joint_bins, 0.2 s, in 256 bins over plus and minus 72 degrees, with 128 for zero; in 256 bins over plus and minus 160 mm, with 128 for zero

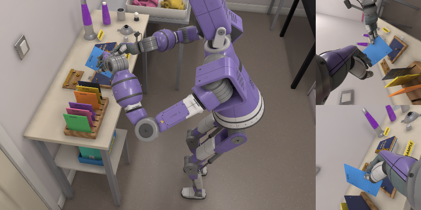R joints 51 44 -42 123 3 -70 153, 571 -153 1048, 75 59 -29, 50 -80 -33, 0, tips 17 39 124, 21 53 126, 4 51 124, -13 47 122. L joints 75 28 -41 107 54 -67 -46, 578 20 1111, 71 -3 -71, -3 100 -7, 13, tips 14 -32 125, 23 -61 125, 6 -61 125, -10 -40 66. Torso joints 476. Base. Camera 183 949 2012, 8 -64 -77, -99 -14 2

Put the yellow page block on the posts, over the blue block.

127 133 133 122 149 137 127 0 128 128 128 128 128 128 128 128 128 128 128 128 118 137 130 126 142 142 105 34 128 128 128 128 128 128 128 128 128 128 128 128 128 128 128 128
